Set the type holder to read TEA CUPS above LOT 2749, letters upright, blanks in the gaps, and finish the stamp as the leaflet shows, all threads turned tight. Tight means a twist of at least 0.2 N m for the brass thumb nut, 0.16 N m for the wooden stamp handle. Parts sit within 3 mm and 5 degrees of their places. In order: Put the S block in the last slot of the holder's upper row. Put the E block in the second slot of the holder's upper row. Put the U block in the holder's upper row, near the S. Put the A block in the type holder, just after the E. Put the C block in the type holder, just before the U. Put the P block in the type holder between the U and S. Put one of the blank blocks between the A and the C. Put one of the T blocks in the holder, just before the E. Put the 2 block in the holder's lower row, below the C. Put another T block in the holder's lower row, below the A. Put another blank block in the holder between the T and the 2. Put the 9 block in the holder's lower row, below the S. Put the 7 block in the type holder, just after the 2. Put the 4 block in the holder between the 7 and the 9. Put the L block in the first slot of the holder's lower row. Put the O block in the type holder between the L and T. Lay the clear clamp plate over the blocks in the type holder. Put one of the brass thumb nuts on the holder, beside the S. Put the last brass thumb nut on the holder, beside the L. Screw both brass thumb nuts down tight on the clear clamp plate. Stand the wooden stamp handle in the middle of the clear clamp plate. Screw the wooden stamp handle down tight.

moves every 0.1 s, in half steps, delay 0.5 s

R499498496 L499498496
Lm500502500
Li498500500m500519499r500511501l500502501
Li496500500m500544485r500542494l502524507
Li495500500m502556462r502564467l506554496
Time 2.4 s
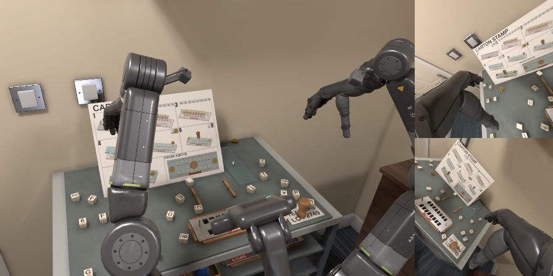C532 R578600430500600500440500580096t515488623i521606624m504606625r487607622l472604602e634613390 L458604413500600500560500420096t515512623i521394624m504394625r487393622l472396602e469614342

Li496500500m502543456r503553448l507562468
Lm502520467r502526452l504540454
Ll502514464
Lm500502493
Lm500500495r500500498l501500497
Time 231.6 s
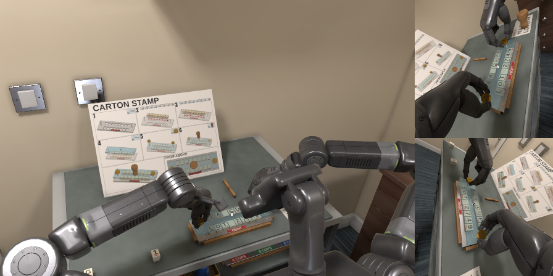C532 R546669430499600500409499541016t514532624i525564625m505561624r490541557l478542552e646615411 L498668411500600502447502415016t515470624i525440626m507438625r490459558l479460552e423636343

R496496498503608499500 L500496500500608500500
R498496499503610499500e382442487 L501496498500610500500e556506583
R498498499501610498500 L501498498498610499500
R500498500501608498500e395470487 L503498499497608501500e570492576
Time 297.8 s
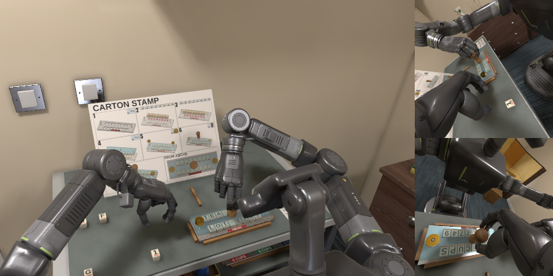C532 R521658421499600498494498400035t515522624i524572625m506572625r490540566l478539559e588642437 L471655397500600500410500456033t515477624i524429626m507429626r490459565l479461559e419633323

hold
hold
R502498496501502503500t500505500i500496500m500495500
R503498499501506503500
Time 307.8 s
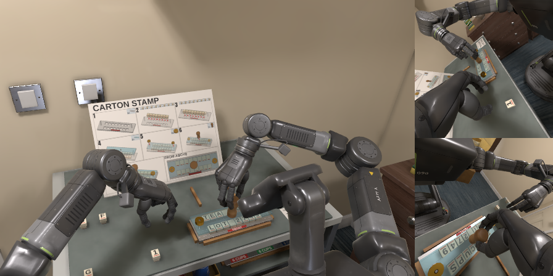C532 R521658421499600499435499424027t515525624i524567625m506567625r490542556l478542551e609629434 L471655398500600500410500456033t515477624i524429626m507429626r490459565l479461559e419633323

R503498499500528500500
R502498501500528500500
R502498501500526500500t510523493r500501499e519484489
R502498501500516500500
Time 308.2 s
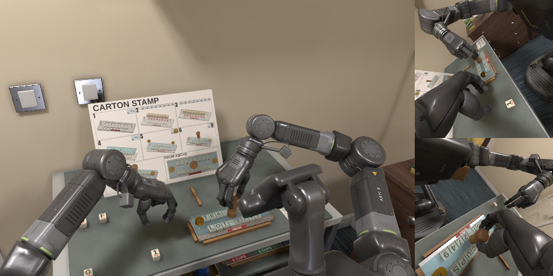C532 R522658421499600499425498434027t512526624i525567625m506568626r490542556l478542551e614628433 L471655397500600500410500456033t515477624i524429626m507429626r490459565l479461559e419633323

Rt511524493
hold
hold
R503498499500500500500
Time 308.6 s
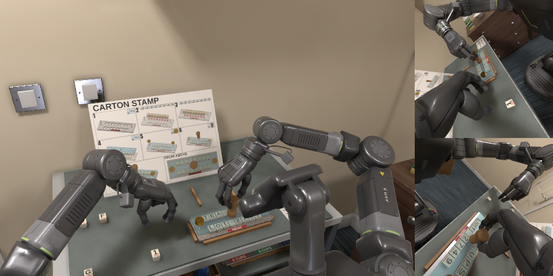C532 R522658420499600499414499450027t511526624i525567625m507568626r490542556l478542551e618626431 L471655397500600500410500456033t515477624i524429626m507429626r490459565l479461559e419633323

Rt511524493i497488497m499486495
hold
hold
R503498499500500500500
hold
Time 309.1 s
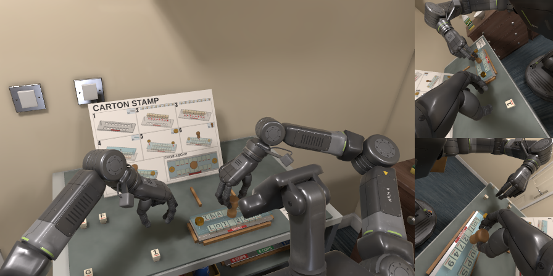C532 R522658420499600499412499453027t512526624i525566625m507569626r490543555l478542551e618625431 L471655397500600500410500456033t515477624i524429626m507429626r490459565l479461559e419633323

hold
hold
Rt509520494i497490497m499488496
R502498501502504501500t504509498i499496499m500495498
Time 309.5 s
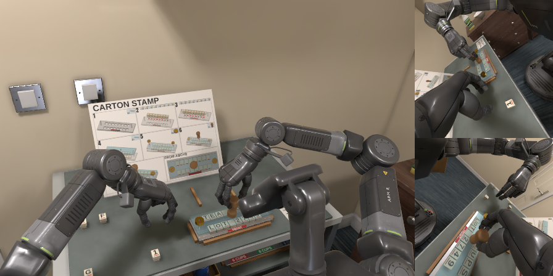C532 R522658420499600499412499452027t514526624i525566625m507569626r490543555l478542551e618625431 L471655397500600500410500456033t515477624i524429626m507429626r490459565l479461559e419633323

Rt500499500i500501500m500501500
R501500503501504503500
Rt500498500i500502500m500501500
R502500501500502500500t500498500i500502500m500502500
R503498499t500497500i500503500m500504500
Rm500503500
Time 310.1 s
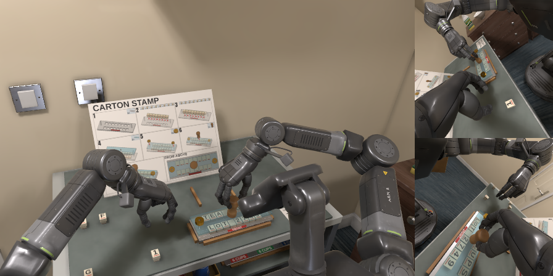C532 R522658420499600500412499453029t514525624i525567625m507570626r490543555l478542551e618625431 L471655397500600500410500456033t515477624i524429626m507429626r490459565l479461559e419633323

Rm500501500
Ri499501500r500499502l500499501
Ri499500500r500498506l501498505
Rt500501500m500499499r500498504l500498504
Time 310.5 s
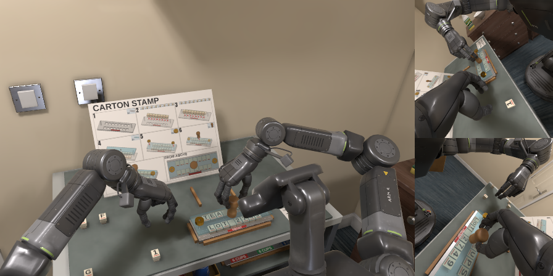C532 R522659421498600499411498454034t514522624i525571626m507572626r490543555l478542551e619625431 L471655398500600500410500456033t515477624i524429626m507429626r490459565l479461559e419633323

Rr500499507l501498506
Rt501501500
Rr500500504l501499504
Rt500498500i500502500m500502500r500500502
R503488499t500493500i500507500m500507500r500500502
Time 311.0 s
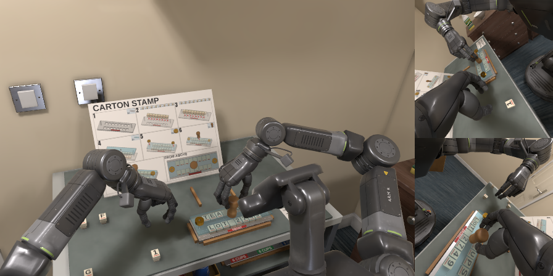C532 R522658421498600500411498454037t514521624i524572626m507573626r490541559l478540553e619625431 L471655397500600500410500456033t515477624i524429626m507429626r490459565l479461559e419633323

R503474499t500488500i500512500m500512500
R514456518500504500500t500489500
R528446543500508500500
R544442570500512500500e519488489
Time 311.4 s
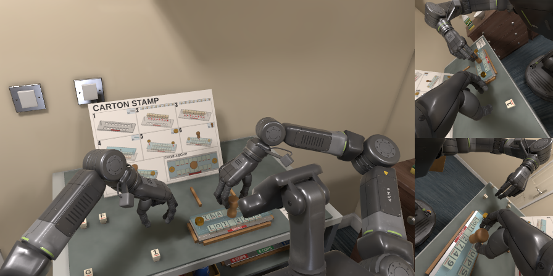C532 R522658421498600500411498454036t515522624i524572626m506572625r490541564l479539558e619625431 L471655397500600500410500456033t515477624i524429626m507429626r490459565l479461559e419633323

R556442592501516498500e519488489
R553450588501516498500e512492493
R546458576501514498500
R533472552501510498500
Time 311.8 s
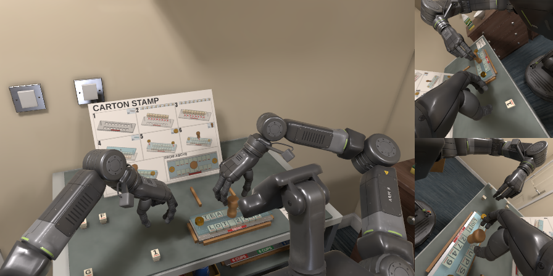C532 R523654422499600500411499455056t515512624i524582626m507582625r490541566l479539559e619624430 L471655397500600500410500456033t515477624i524429626m507429626r490459565l479461559e419633323

R522482533501506498500
R511490514
hold
hold
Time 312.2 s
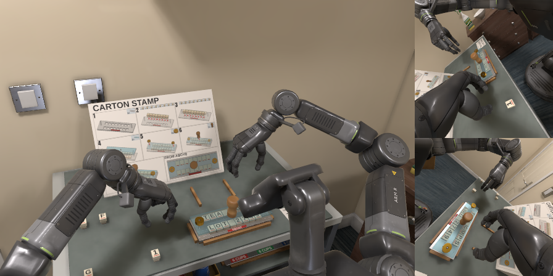C532 R534641441499600500406499466060t515509624i524584626m507584625r490541566l479539559e623622428 L471655398500600500410500456033t515477624i524429626m507429626r490459565l479461559e419632323

R501498498
hold
hold
hold
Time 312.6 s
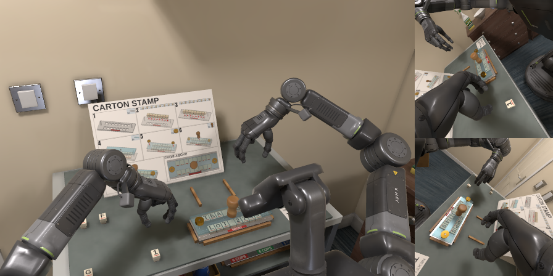C532 R538638448500600500405500469060t515509624i524584626m507584625r490541566l479539559e623621428 L471655398500600500410500456033t515477624i524429626m507429626r490459565l479461559e419633323

R500498500
hold
R501500498
hold
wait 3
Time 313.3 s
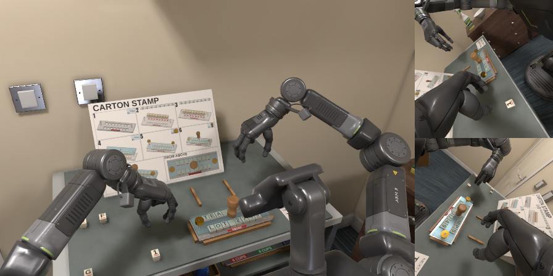C532 R537638448500600500405500469060t515509624i524584626m507584625r490541566l479539559e623621428 L471655397500600500410500456033t515477624i524429626m507429626r490459565l479461559e419633323

hold
hold
hold
hold
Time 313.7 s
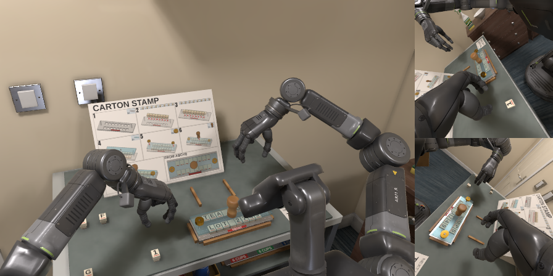C532 R537638448500600500405500469060t515509624i524584626m507584625r490541566l479539559e623621428 L471655398500600500410500456033t515477624i524429626m507429626r490459565l479461559e419633323

hold
hold
hold
hold
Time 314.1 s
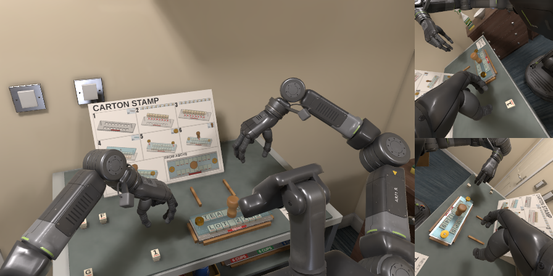C532 R537638448500600500405500469060t515509624i524584626m507584625r490541566l479539559e623621428 L471655398500600500410500456033t515477624i524429626m507429626r490459565l479461559e419633323

hold
hold
hold
hold
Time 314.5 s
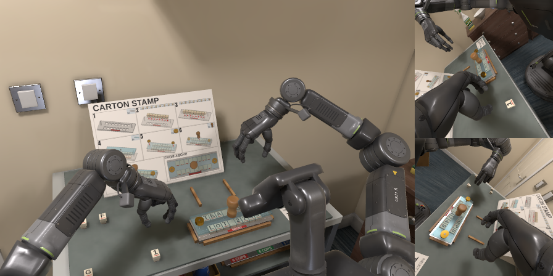C532 R537638448500600500405500469060t515509624i524584626m507584625r490541566l479539559e623621428 L471655398500600500410500456033t515477624i524429626m507429626r490459565l479461559e419633323

done
